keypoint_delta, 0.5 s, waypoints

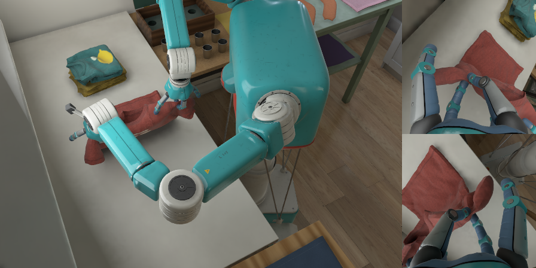R -68 864 795, -10 98 18, 48 20 -86, 0, tips 0 -5 124, 75 0 122, 0 8 124, -75 0 122. L -301 861 675, -29 85 44, -30 -51 80, 0, tips 0 5 125, 76 0 122, 0 -8 125, -76 0 122. Base. Camera 1799, 1 79 61, 100 -1 0

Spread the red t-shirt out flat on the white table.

R496500503502500501502500501t500524481i500500500m500465470r500500500 L495500506501500500501500500t500471478i500500500m500538467r500500500 B498499512
